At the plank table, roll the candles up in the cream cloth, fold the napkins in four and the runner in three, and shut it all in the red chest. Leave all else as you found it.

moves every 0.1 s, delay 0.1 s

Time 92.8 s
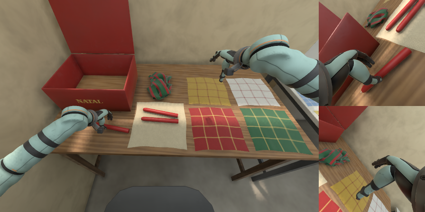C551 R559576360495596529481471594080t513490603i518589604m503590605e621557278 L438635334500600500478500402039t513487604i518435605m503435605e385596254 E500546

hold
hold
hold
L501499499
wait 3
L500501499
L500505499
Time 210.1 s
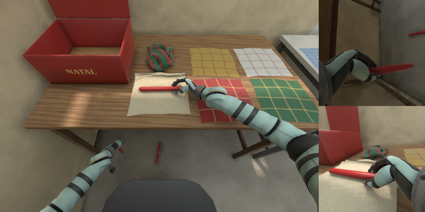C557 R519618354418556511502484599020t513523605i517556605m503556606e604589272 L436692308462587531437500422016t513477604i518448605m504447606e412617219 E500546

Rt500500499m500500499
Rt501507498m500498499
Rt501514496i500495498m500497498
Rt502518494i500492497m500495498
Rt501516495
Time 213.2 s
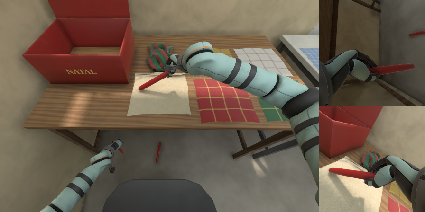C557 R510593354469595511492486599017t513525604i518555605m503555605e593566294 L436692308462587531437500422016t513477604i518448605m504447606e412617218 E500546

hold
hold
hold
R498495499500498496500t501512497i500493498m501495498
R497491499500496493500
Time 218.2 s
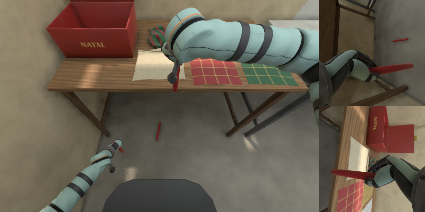C557 R516570344543583536436500577017t513525605i518555605m504555605e586539300 L436692308462587531437500422016t513477604i518448605m504447606e412617218 E500546

hold
hold
R503511497500498500500 L503499499500503500500
R506524494500495500500 L506499498500505499500
R509533493500494500500 L508499498501507499500
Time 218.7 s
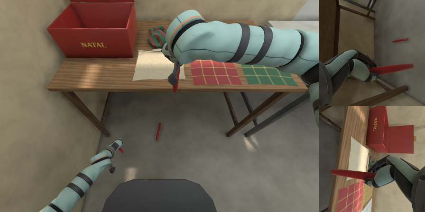C557 R517574343542583537434500575017t513525605i518555605m504555605e589543300 L437693308463587532435500424016t513477604i518448605m504447606e411617219 E500546

R511539492500493500500 L509500498501509499500
R511542492500493500500 L509500499500509499500
R511543492500493500500 L510500499500509499500
R511543492500492500500 L509500498501509499500
R510542491500492500500 L510500498501509498500
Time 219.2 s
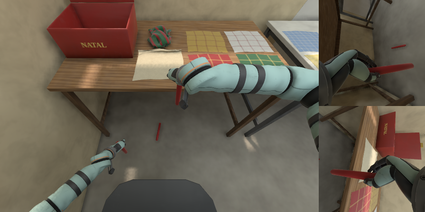C557 R523598340537583542425500566017t513525605i518555605m504555605e598559293 L442693307470587539424502436016t513477604i518448605m504447606e406615224 E500546

R510542490500493500500 L510500499500509498500
R510542491500493500500e513520485 L509500499500508499500
R508543489500492501500e511519485 L509501498500509499500
R506542487501492501500t501514496i499491498e510520485 L510500499501509499500
R505542485501492502500t501516495i499490497m500494498e508521484 L510500499501509499500
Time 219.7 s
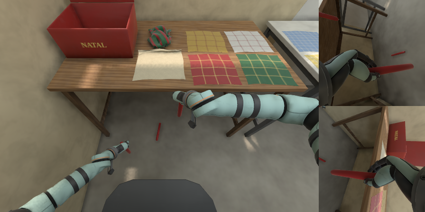C557 R527622335530583547416500554017t513525605i518555605m504555605e604571285 L448694307479587544414505449016t513477604i518448605m504447606e402613230 E500546

R504541484500492502500t501518494i499489496m500493497 L509500499500509498500
R502540483501492502500 L508500498500509499500
R501540482501493502500 L509500499500509499500
R501540481501493502500 L510500499500508498500
R501541481501492502500e499520485 L510500498501508498500
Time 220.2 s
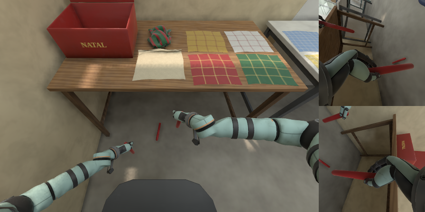C557 R528646326520583552409496541017t513525605i518554605m503554605e607584275 L453695307489587547407507465016t513477604i518448605m504447606e400610238 E500546

R501541482500492502500 L510500498501509499500
R501540482500492502500 L509500499500509499500
R501540482501492502500 L509500499500509499500
R501540482501493502500 L510500499500509499500
R501540482501493502500 L509501499500509499500
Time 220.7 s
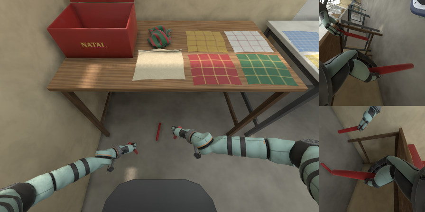C557 R528670317509583555404493526017t513525605i518554605m503554605e604596265 L459696307499587549402509481016t513477604i518448605m504447606e400608246 E500546

R501540482501492502500 L509500499500509499500
R501540482501492502500 L510500499500509499500
R501538483501493502500 L509500499501508499500
R501530486501494501500 L507499499501506499500
R501520489500496501500 L505499499500505499500
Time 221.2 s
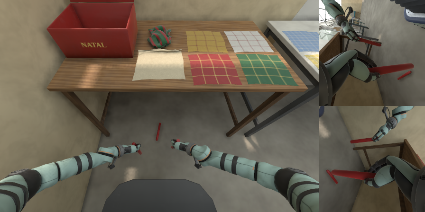C557 R528693307498582557401489512017t513525605i518554605m503554605e595612246 L464697306508586550401511497016t513477604i518448605m504447606e401607254 E500546

R501510494
hold
Rt501515495i499491497m501495498
Rt501512496i499493498m500496498
hold
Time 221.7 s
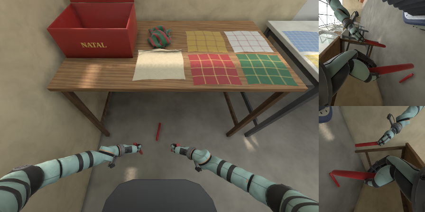C557 R528697306496582557401488510017t513525605i517555605m504554605e592614242 L465698306510586549401512500016t513477604i518448605m504447606e402606255 E500546

Ri500493498
R500500499m501496499 L500500499
R500505498e500506500 L501505498e500506501
R500511498e503512503 L501511498499500500500e498514502
R500517499e506518506 L500517498e495520502
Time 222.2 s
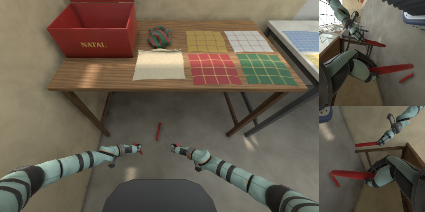C558 R528697304496582557401488510017t513525604i518555605m504555605e592616241 L466698305510587549401512500016t513477604i518448605m504447606e402608255 E500546

R500521500500500500500e505522505 L500521499e495524502
R500525499e502526502 L500524499e498527502
R501525498500500500500e501526501 L500524499500500500500e498527501
R500521498e504524504 L500521499e496525502
R500518499e507522506 L500519498e494524502
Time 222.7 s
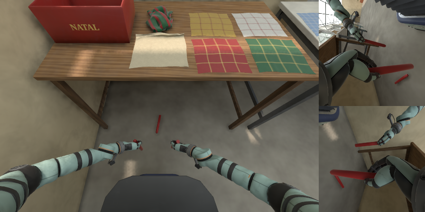C562 R528696295496583556401488510017t513525604i518555605m504555605e594614234 L465697296510587548401512500016t513477604i518448605m504447606e400607247 E500546

R500518499e507522506 L500519499e494524502
R500519500e506523506 L500519499e495524502
R500519500e505523505 L500519499e495524502
R500518499500500500500e506523505 L500518500e494523503
R500517499e507523504 L500517500e494524503
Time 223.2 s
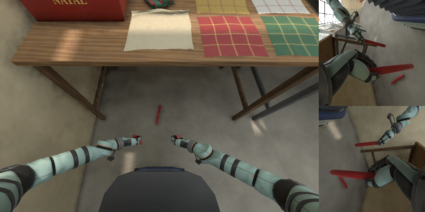C566 R528691286496583556401488510017t513525604i518555605m504555605e598610228 L465692286510587548401512500016t513477604i518448605m504447606e396603239 E500546

R500517500e506524504 L500517499e494524502
R500517500e506524504 L500517500t499485495e494524503
R500517500e506524504 L501517500e494524503
R500518500e505525503 L500518500e495525503
R500518501e505525503 L500517500e494524503
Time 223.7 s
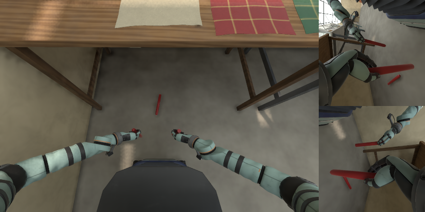C571 R528684276496583556401488510017t513525604i518555605m504555605e601605220 L465685277510587548401511500016t512476604i518449605m504447606e392599230 E500546

R500516501501500500500e505524503 L500516501e494524503
R500513501e507523503 L500513502e493523503
R500508502501500500500e509520504 L500508501501500500500e491520503
R500502502502500500500e505512502 L500502502502500500500t501486496e494511502
R500498501e500504499
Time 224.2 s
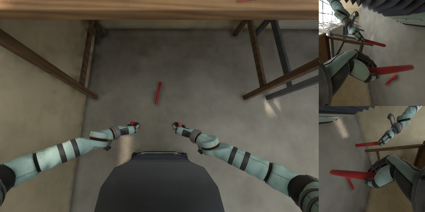C577 R528674267496583556401489510017t513525604i518555605m504555605e605598211 L465674268510587548401511500016t512476604i518449605m504446606e388591221 E500546

Rt501513497i499492498m500495498e497500498 L500498500
hold
Rt501512497
hold
R500503499500500501500 L503503499500500499500
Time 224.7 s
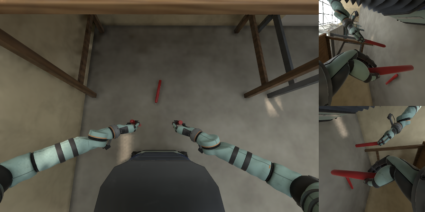C577 R528673268496582557401488510017t513525605i517555605m504555605e605598211 L465674268510586549401512500016t512476604i518449605m504447606e388591221 E500546

R501509498499499502500 L509509498500501499500
R501515498499499503500 L514515498500501499500
R500520497499499504500 L518519498500501498500
R500523496499499504500t501513496 L521521498500502498500t502486496m500508496
R500523496499499504500t501514495i500491497 L521522498500502498500
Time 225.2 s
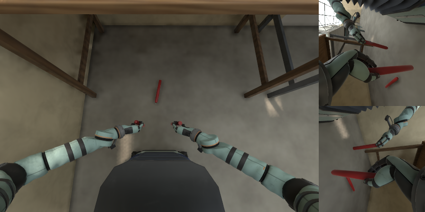C577 R528681267491582556402483509017t513525605i517555605m504555605e598602207 L472682268514586549401515502016t512476604i518449605m504447606e398599222 E500546

R500522496499499503500t501516495i500490497m500494498 L521522498500502498500
R500523496499499503500t501517495i500489497 L521522498
R500523497499499504500t502518494 L521522498500502499500
R500523497499499504500m500493497 L520522498500502498500
R500520496499499503500i499489496 L518519498499501498500
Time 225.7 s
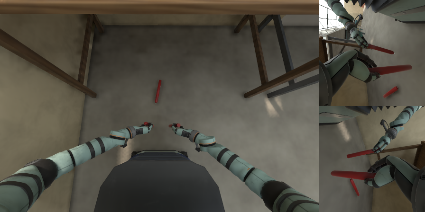C577 R527695265483582554403476507017t513525604i518555605m504555605e586608206 L484695267519585549402518506016t513476604i518449605m504447605e414607223 E500546

R500513497499500502500 L513513498499501499500
R500507498t501514496i499490497m500494498 L508507499
R500503499t501512497i500492498m500495499 L503502499
hold
R500498500m501495498
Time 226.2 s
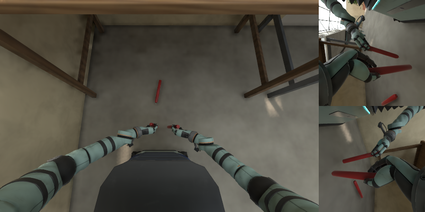C577 R527701264481582553404473507017t513525605i518555605m503555605e581609208 L489701267521585548402520507016t513476604i518449605m504447605e421609224 E500546

hold
B503501499
B511504497
B522509495
B534513493
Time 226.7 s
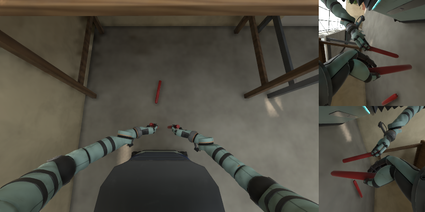C577 R527701265481582554404473507017t513525605i518555605m504555605e580610210 L489701268520585548402519507016t513476604i518449605m504447605e420610227 E500546

B543517490
B550519488
B555521488
B558522487
B557521487
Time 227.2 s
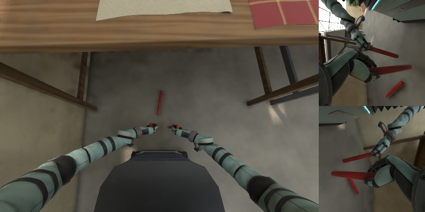C577 R527701264481583553404473507017t513525605i518555605m504555605e580610211 L489701267520586548402519507016t513476604i518449605m504447605e420609228 E500546

B554520488
B548518489
B539515491
B530512493
B519507496
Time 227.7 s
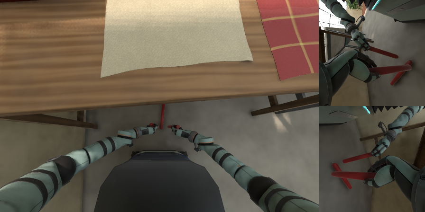C577 R527701263481583553404474507017t513525605i518554605m504555605e581609208 L490701266521586547402520507016t513476604i518449605m504447605e420609225 E500546

hold
hold
hold
hold
hold
